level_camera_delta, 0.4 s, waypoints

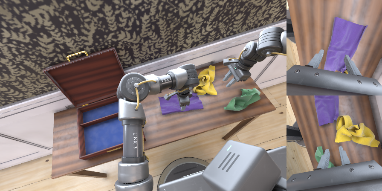R 343 746 472, -27 96 -7, -17 2 98, 30. L 96 801 393, -1 100 1, -12 -1 99, 66. Base. Camera 883, -13 86 49, 99 15 0

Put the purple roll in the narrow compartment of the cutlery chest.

R500500500500500500500 L503569500500500500497
